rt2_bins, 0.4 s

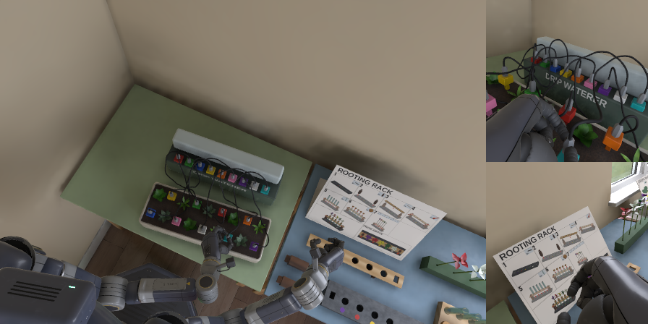R 521 -523 299, 61 35 -71, 50 -87 0, 12, tips 17 28 107, 18 66 108, 6 44 74, -10 40 66, -21 39 59. L 427 -232 151, 61 -36 -71, -56 -83 -6, 3, tips 19 -32 108, 18 -56 109, 6 -46 62, -10 -43 55, -22 -42 50. Base. Camera 200 -272 1477, 36 7 -93, 40 -91 8

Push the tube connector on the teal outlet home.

0 128 128 128 128 128 128 224 128 128 128 128 128 128 128 128 128 128 128 128 128 128 128 130 126 120 128 128 128 255 127 128 127 128 128 128 128 128 128 128 128 128 128 128 128 128 128 128
